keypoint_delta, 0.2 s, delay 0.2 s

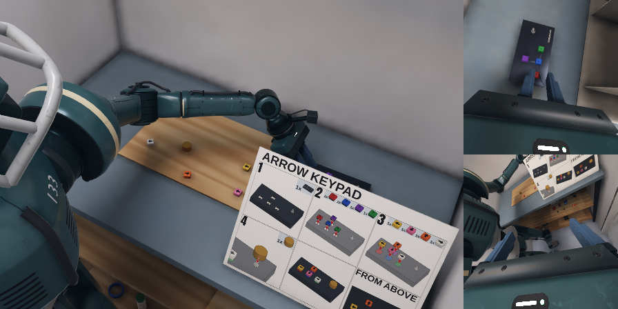R -110 673 141, 20 55 81, 83 35 -43, 110. L 221 977 865, 56 78 -28, -46 1 -89, 23. Base. Camera 1852, 2 73 68, 100 -2 0

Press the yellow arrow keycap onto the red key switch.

R500500500 L406502537505495496505496496 B500500500
